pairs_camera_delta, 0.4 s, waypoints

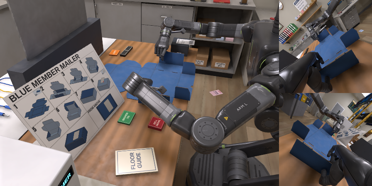R 141 -195 1286, -7 92 39, -27 36 -89, 27, tips 15 18 106, 16 78 107, 6 43 74, -10 39 64, -22 39 60. L 36 19 996, 6 65 76, -28 74 -61, 27, tips 16 -19 106, 16 -79 107, 6 -43 74, -10 -40 65, -22 -39 60. Base. Camera 637, 0 -81 -59

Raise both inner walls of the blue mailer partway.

R: position x=+11 y=-12 z=+32 rotation rx=-0.5 ry=+0.3 rz=-0.3 grip=+1 thumb thumb_x=+1 thumb_y=-2 thumb_z=+0 middle middle_x=+0 middle_y=+0 middle_z=+0 ring ring_x=+1 ring_y=-1 ring_z=+6 little little_x=+0 little_y=+0 little_z=+0 | L: position x=-11 y=+31 z=-21 rotation rx=+0.0 ry=+0.5 rz=-0.8 grip=+2 thumb thumb_x=+0 thumb_y=+2 thumb_z=+1 middle middle_x=+0 middle_y=+0 middle_z=+0 ring ring_x=+0 ring_y=+2 ring_z=+8 little little_x=+0 little_y=+0 little_z=+0 | base forward=+0 left=+0 turn_left=+0.0
